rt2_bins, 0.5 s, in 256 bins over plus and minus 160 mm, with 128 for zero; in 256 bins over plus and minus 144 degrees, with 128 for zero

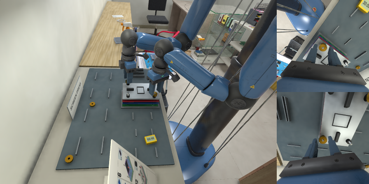R 460 -68 117, 0 0 -100, -33 94 -1, 36. L 324 32 120, 0 0 -100, 88 48 0, 37. Base. Camera 470 555 593, -9 -73 -68, -100 6 6

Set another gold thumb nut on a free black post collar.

0 95 91 144 128 128 123 148 182 128 146 126 126 135 154 128 128 128
